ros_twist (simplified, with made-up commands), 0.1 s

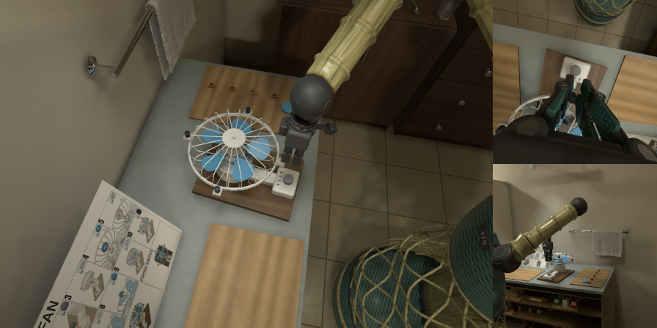R 642 -170 194, 0 0 -100, 14 99 0, 15. Base. Camera 721 311 939, 5 -50 -86, -99 -16 4

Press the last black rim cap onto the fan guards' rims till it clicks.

twist: {linear: {x: 0.023, y: -0.006, z: -0.013}, angular: {x: 0.00, y: 0.00, z: 0.00}}
gripper: {position: 0.000}
cmd_vel: {linear: {x: 0.000, y: 0.000}, angular: {z: 0.00}}
